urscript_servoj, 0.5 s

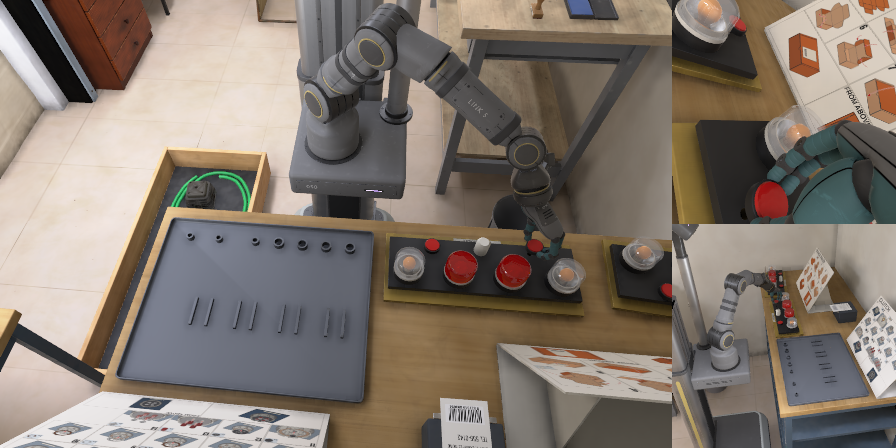R joints -45 28 16 91 -39 33 50, 374 443 950, 0 0 -100, 82 57 0, 27, tips 12 19 105, 20 58 105, 6 59 105. Torso joints 514. Base. Camera 871 110 1735, -55 -8 -83, -10 99 -3
servoj([-0.7911, 0.4801, 0.2722, 1.5897, -0.6829, 0.5713, 0.8750])
rq_move(169)
set_thumb([0.012, 0.019, 0.105])
set_index([0.020, 0.058, 0.105])
set_middle([0.006, 0.059, 0.105])
set_torso([0.514])
set_base([0.000, 0.000, 0.0000])

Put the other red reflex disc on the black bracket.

servoj([-0.8217, 0.5128, 0.2328, 1.6201, -0.7316, 0.5128, 0.9389])
rq_move(215)
set_thumb([0.013, 0.030, 0.103])
set_index([0.019, 0.053, 0.104])
set_middle([0.006, 0.054, 0.104])
set_base([0.000, 0.000, 0.0004])
